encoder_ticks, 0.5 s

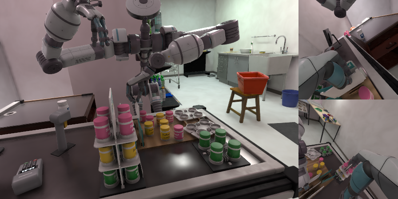R joints 93 62 -27 121 -96 99 -155, 599 -302 488, 0 0 -100, 91 41 0, 119, tips 21 -14 152, 30 130 154, 6 130 155. L joints 120 28 -107 121 83 -33 4, 495 -155 168, -1 -8 -100, 1 100 -8, 0, tips 22 -48 153, 30 -68 154, 6 -68 154. Torso joints 453. Camera 1427 -241 469, -93 17 -31, 20 98 -7
3108,2751,1739,3420,958,3177,283,119,21,-14,152,30,130,154,6,130,155,3419,2365,826,3426,2992,1669,2096,0,22,-48,153,30,-68,154,6,-68,154,453

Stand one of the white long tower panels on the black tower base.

3105,2753,1739,3421,958,3175,282,119,21,-14,152,30,130,154,6,130,155,3429,2466,902,3337,3256,1568,1798,0,22,-59,149,30,-62,151,6,-65,153,454
